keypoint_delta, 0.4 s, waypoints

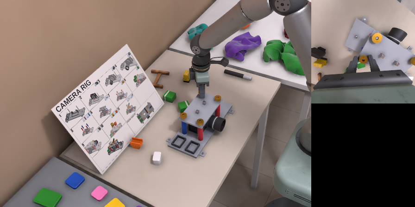R 86 953 1081, 0 100 0, 1 0 -100, 33. Base. Camera 1063, -7 68 73, 99 10 0

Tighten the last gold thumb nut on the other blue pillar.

R500500500461500481542500519 B500500500
